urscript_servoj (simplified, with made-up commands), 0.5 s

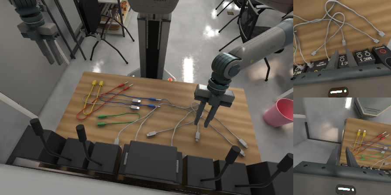R joints 105 74 -106 126 -95 81 -128, 497 -401 205, 17 0 -99, 0 100 0, 30. L joints 92 51 -110 109 62 -58 60, 669 281 104, 42 -5 -91, 14 99 1, 30. Torso joints 753. Base. Camera 933 81 693, -52 -7 -85, -13 99 0
right: servoj([1.8393, 1.2981, -1.8451, 2.2042, -1.6583, 1.4053, -2.2322])
right: rq_move(194)
left: servoj([1.6000, 0.8854, -1.9151, 1.9014, 1.0818, -1.0151, 1.0547])
left: rq_move(196)
set_torso([0.753])
set_base([0.000, 0.000, 0.0000])

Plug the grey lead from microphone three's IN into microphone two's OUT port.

right: servoj([1.8389, 1.2977, -1.8456, 2.2053, -1.6598, 1.4056, -2.2304])
left: servoj([1.5689, 0.8959, -1.9210, 1.8653, 1.0676, -0.9808, 1.0261])
set_base([0.000, 0.000, 0.0003])
